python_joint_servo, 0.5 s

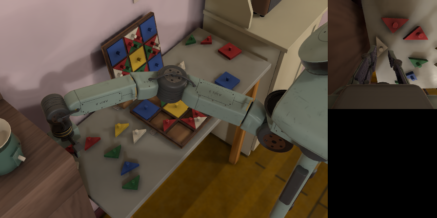R joints -12 100 -89 55 -82 95 -107, 734 433 67, -1 3 -100, -9 -100 -2, 30. Torso joints 592. Base. Camera 56 736 1133, 41 -48 -77, -77 -64 -1
arm.servo_j([-0.214, 1.737, -1.558, 0.955, -1.427, 1.655, -1.869])
arm.gripper.move(0.030)
torso.move(0.592)
base.move(0.000, 0.000, 0.000)

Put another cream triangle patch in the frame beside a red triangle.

arm.servo_j([-0.220, 1.728, -1.563, 0.947, -1.436, 1.640, -1.881])
